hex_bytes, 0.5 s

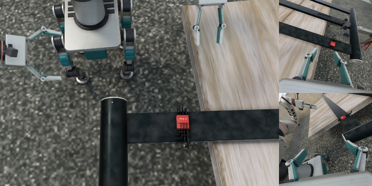R -287 805 483, 85 50 19, 0 35 -94, 144. L 241 780 536, 5 71 -71, -99 -4 -12, 68. Camera 1071, -1 92 39, 100 1 0

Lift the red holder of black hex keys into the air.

8008007FF8008008000028169C6D9F7AB86389F87D
